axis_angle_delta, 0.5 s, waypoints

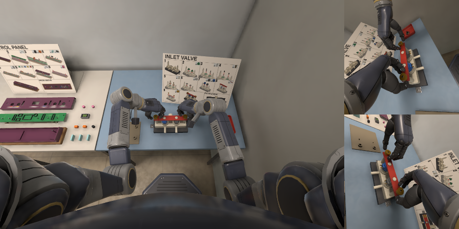R 453 -69 127, 0 -1 -100, 69 73 -1, 31, tips 14 24 124, 23 70 126, 6 70 125, -10 39 64, -22 39 59. L 451 86 128, 0 0 -100, -29 96 0, 31, tips 15 -23 124, 24 -70 126, 6 -70 125, -9 -39 65, -22 -39 59. Base. Head 0 62. Camera 97 0 818, 47 0 -88, 0 -100 0

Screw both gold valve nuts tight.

right position: 0.0 0.0 0.0; rotation: 0.01 0.01 1.00 50.7; gripper: 3.2; thumb: 0.0 -0.1 0.0; index: 0.0 0.0 0.0; middle: 0.0 0.0 0.0; ring: 0.0 0.1 0.1; little: 0.1 0.0 0.0
left position: -0.1 0.0 -0.1; rotation: 0.00 0.01 1.00 50.3; thumb: 0.0 0.0 0.0; index: 0.0 0.0 0.0; middle: 0.0 0.0 0.0; ring: 0.0 -0.1 0.1; little: 0.0 0.0 0.0
base: 0.0 0.0 0.0
head: -0.1 -0.1
